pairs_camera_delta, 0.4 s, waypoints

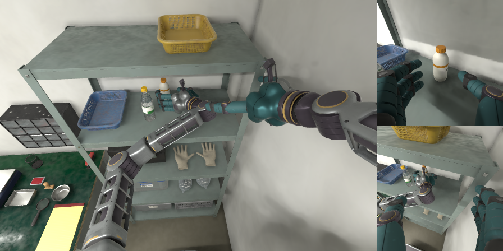R 188 -105 678, -30 -24 92, 92 -32 22, 202, tips 0 -119 232, 37 116 235, 0 116 235, -37 116 235. L -109 -191 1097, -55 -36 75, 82 -43 39, 109, tips 0 70 232, 37 -67 235, 0 -67 235, -37 -67 235. Camera 2125, 0 -69 -72

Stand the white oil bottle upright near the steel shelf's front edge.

R: position x=+0 y=+0 z=+0 rotation rx=+0.0 ry=+0.0 rz=-0.1 | L: position x=-31 y=-27 z=+39 rotation rx=+0.0 ry=+0.5 rz=+0.6 grip=-19 thumb thumb_x=+0 thumb_y=-11 thumb_z=+0 index index_x=+0 index_y=+11 index_z=+0 middle middle_x=+0 middle_y=+11 middle_z=+0 ring ring_x=+0 ring_y=+11 ring_z=+0
